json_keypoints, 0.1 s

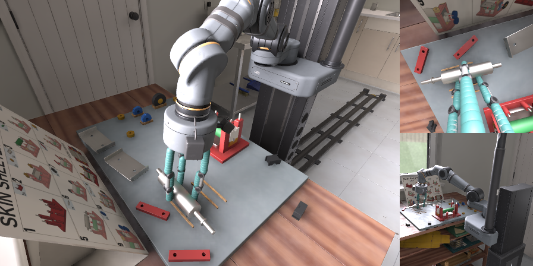R 721 205 58, 14 0 -99, 47 -88 7, 50. Base. Camera 914 474 467, -54 -60 -60, -76 65 3
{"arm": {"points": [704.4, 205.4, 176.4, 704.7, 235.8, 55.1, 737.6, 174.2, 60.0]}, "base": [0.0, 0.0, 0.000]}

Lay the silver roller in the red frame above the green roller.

{"arm": {"points": [694.3, 197.2, 218.7, 699.5, 224.6, 98.2, 718.0, 168.1, 100.9]}}
